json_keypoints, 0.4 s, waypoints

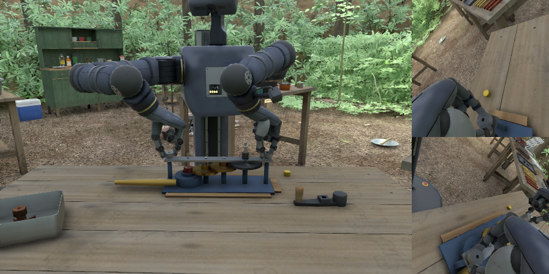R 518 -234 97, -1 0 -100, -34 94 0, 9, tips 15 30 124, 16 63 125, 7 45 63, -10 42 56, -22 41 51. L 571 19 98, 0 0 -100, 49 -87 0, 9, tips 16 -30 124, 15 -63 125, 7 -45 63, -10 -42 56, -22 -42 51. Base. Camera 1305 -274 360, -95 17 -27, 18 98 -1
{"right": {"points": [518.6, -233.7, 217.3, 523.0, -247.4, 97.3, 513.0, -220.1, 97.3], "thumb": [15.4, 29.7, 124.1], "index": [15.8, 62.9, 124.9], "middle": [6.5, 44.9, 63.5], "ring": [-10.0, 42.1, 56.0], "little": [-21.8, 40.9, 51.4]}, "left": {"points": [571.5, 18.3, 217.7, 578.3, 6.1, 97.6, 564.2, 31.1, 97.7], "thumb": [15.7, -30.3, 124.1], "index": [15.5, -63.3, 125.3], "middle": [6.5, -44.8, 63.0], "ring": [-10.1, -42.3, 56.2], "little": [-21.8, -41.6, 51.0]}, "base": [0.0, 0.0, 0.000]}

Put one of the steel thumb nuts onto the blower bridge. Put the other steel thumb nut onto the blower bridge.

{"right": {"points": [518.4, -232.9, 216.2, 516.7, -243.2, 96.2, 520.2, -223.5, 96.1], "thumb": [16.5, 45.6, 119.2], "index": [17.9, 48.3, 120.2], "middle": [6.5, 44.9, 63.4], "ring": [-10.1, 41.9, 55.9], "little": [-21.2, 40.3, 52.0]}, "left": {"points": [572.6, 17.8, 216.8, 571.2, 8.2, 96.8, 571.6, 28.2, 96.8], "thumb": [17.0, -46.6, 119.2], "index": [18.3, -46.8, 119.6], "middle": [6.5, -44.8, 62.9], "ring": [-9.6, -41.1, 57.5], "little": [-21.3, -41.2, 51.3]}, "base": [0.2, 0.0, 0.000]}
